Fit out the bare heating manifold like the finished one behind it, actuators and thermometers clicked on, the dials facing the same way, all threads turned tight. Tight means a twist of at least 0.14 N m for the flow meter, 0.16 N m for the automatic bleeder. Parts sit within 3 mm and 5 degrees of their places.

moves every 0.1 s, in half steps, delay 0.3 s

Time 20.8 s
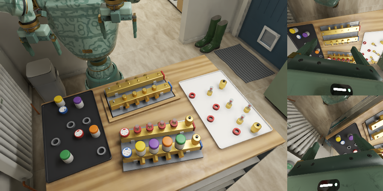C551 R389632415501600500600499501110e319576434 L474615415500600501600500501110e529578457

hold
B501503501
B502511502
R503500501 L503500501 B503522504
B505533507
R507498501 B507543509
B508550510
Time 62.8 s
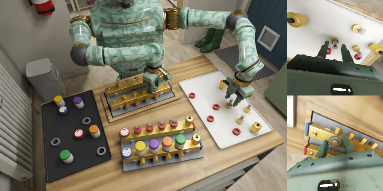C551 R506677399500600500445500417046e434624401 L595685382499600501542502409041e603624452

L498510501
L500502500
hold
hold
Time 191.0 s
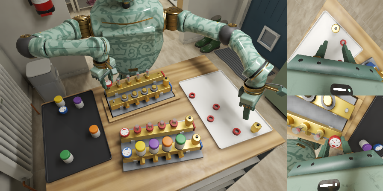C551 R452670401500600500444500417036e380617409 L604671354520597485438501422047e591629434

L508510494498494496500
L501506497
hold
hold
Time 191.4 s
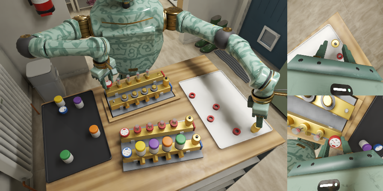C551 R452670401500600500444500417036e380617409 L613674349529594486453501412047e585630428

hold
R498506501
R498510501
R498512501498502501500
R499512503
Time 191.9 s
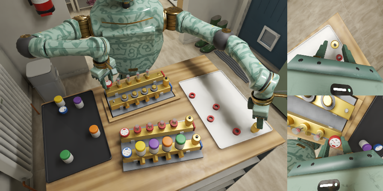C551 R452670401500600500444500417036e380617409 L613675349530594486454501411047e584631427

R499514503
R501514502
R500512500
hold
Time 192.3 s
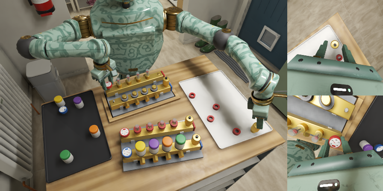C551 R451672401500600499443499418036e380619408 L613675349530594486454501411047e584631427

R498508501
hold
hold
R498516501 L500498500
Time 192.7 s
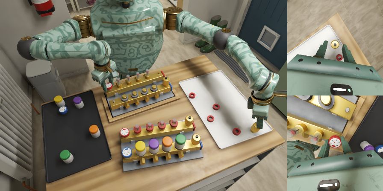C551 R451674401500600499443499418036e380620408 L613675349530594486454501411047e584631427

R499526503
R499528503
R498530501
R498526501
hold
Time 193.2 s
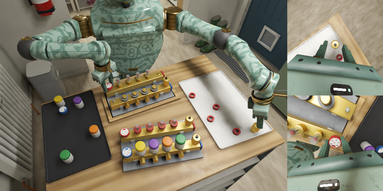C551 R451675401500600498443499418036e380620408 L613675349530594486454501411047e584631427

hold
R498514501
R499506503
R499500503
R499496503
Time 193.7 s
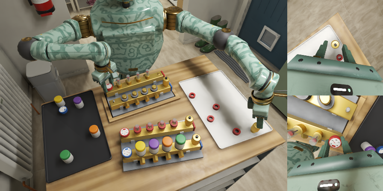C551 R451676401500600499443499418036e380621408 L613675349530594486454501411047e584631427

hold
R499494503
hold
hold
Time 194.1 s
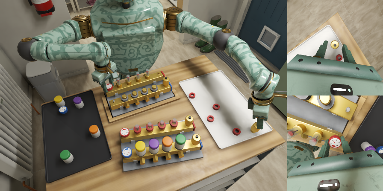C551 R451676401500600499443499418036e380621408 L614675349530594486454501411047e584631427

R500498500 L499522503
R500500500500500500512 L498546501497500499500
L500552500
L500544500
L498530501
R499500503 L498516501
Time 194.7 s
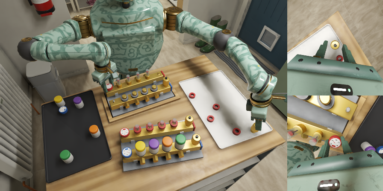C551 R451676401500600499443499418036e380621408 L613680349530594485454501411047e585633428

hold
hold
L501500502500500500460
L501500502500500500460
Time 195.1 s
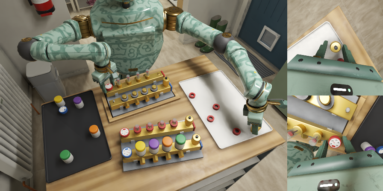C551 R451676401500600499443499418048e380621408 L613687349531594485454501411047e586636428

L501498502500500500460
L498498501500500500490
L498498501500500500490
L498498501500500500490
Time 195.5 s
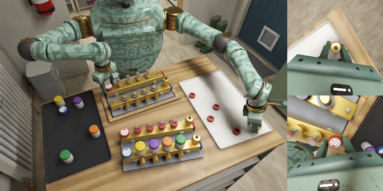C551 R451676401500600499443499418048e380621408 L613687349531594485454501411032e586637428

hold
L501498502
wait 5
R501482502 L495482504
R498460501500502500500 L487462510
R490434498500512500500 L468448526
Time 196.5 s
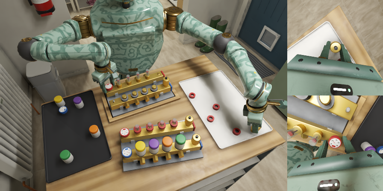C551 R451676401500600499443499418048e380621408 L613687349531594485454501411030e586637428

R476422491500526500500 L449442542500498500500
R442440476500542500500 L430448558500496500500e540466547
R410470463500558500506 L413456568501496502500
R390502455500568500500 L405464576503496501500
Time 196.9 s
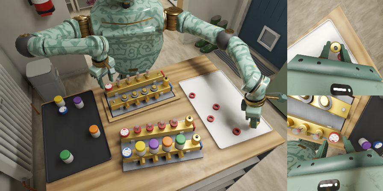C551 R450666400500600499438500422048e379617409 L609679352531594485454500411030e589634431

R387524454500574500500 L404470577503496501500
R387532454500576500500 L404476577503494501500
R388534456501574502500 L404478577
R394532457501568502500 L403478579503496501500
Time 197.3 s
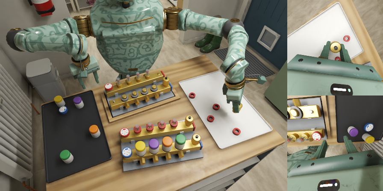C551 R431661392501600500411501455054e367615418 L591671366532594485457500410030e597627441

R403530459499558503500 L404478578503494501500
R420528467499544503500 L404478577503494501500
R440528475498530501500 L404478577503494501500
R462524485498518501500 L402476577503494501500
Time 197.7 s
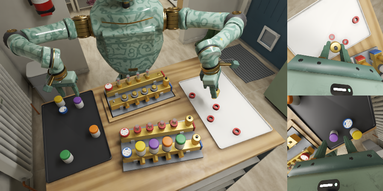C551 R409668383502600501400502505054e355622428 L571666382532594486459500409030e598621445

R479518492500510500500 L402476577503494501500
R489510496 L404478577
R496506500 L404480577501496502500
R501502502499500503500 L403482579501494502500
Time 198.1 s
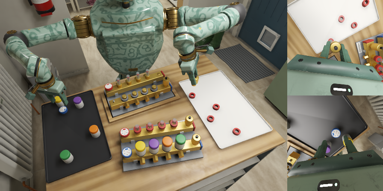C551 R398673378502600500403502524054e350626432 L551661398533594487463500407030e594611444

R501500502 L404486577
L410496571503496501500
L420510564
L441526548
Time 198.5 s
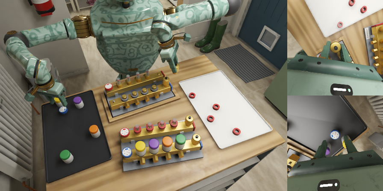C551 R397674378501600500403501525054e350627433 L531657413533594488466500406030e583597441

L463538529501498502500
L483540515
L494534505
L499524503
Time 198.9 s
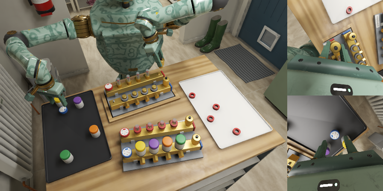C551 R397674378501600500403501525054e350627432 L516661424534593489468501405030e568589436

L499514503
L498506501
L500502500
hold
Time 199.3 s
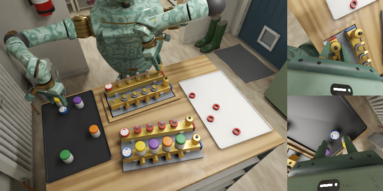C551 R397674378501600500403501525054e350627433 L515667426533594490468501405030e565592431

hold
hold
hold
hold
hold
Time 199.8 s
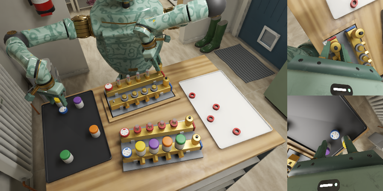C551 R397674378501600500403501525054e350627433 L515668425533594490468501405030e565593431

L501500502
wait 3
L498500501
L497504499
L497512499501500502500
L500516500
L501514502
L501510502
hold
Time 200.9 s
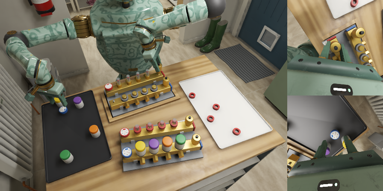C551 R397674378501600500403501525054e350627433 L515669425533594490468501405030e564594430

L499500503
hold
hold
L501500502500500500514
